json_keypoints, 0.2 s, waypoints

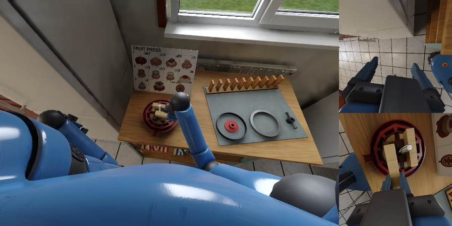R 423 44 143, 20 19 -96, 98 -10 18, 23. L 286 511 168, 23 33 -91, -21 -90 -38, 94. Base. Camera 94 8 785, 47 6 -88, 12 -99 0
{"right": {"points": [398.5, 21.1, 258.2, 401.7, 46.3, 138.9, 443.6, 41.9, 146.8]}, "left": {"points": [258.7, 471.6, 277.9, 274.2, 460.1, 146.5, 298.4, 562.8, 189.8]}, "base": [0.0, 0.0, 0.000]}

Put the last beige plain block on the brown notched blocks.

{"right": {"points": [414.6, 52.5, 251.2, 427.6, 76.7, 134.0, 447.2, 74.9, 137.5]}, "left": {"points": [259.2, 472.0, 277.6, 274.6, 460.4, 146.2, 298.9, 563.0, 189.4]}}
